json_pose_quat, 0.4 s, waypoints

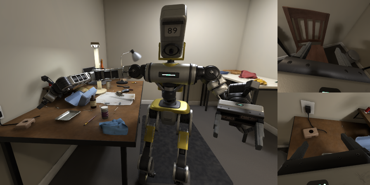R 360 -694 158, -4 -83 -55, -88 -24 42, 110. L 530 228 213, 89 -24 -39, -26 -96 0, 80. Base. Camera 900 82 424, -91 -31 -28, -32 95 0
{"right": {"position": [0.360, -0.694, 0.158], "rotation": [0.415, 0.753, -0.457, 0.227], "gripper": 0.110}, "left": {"position": [0.530, 0.228, 0.213], "rotation": [0.072, 0.826, -0.111, 0.548], "gripper": 0.080}, "base": [0.000, 0.000, 0.000]}

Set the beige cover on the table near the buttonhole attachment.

{"right": {"position": [0.417, -0.786, 0.063], "rotation": [0.231, 0.774, -0.457, 0.372]}}
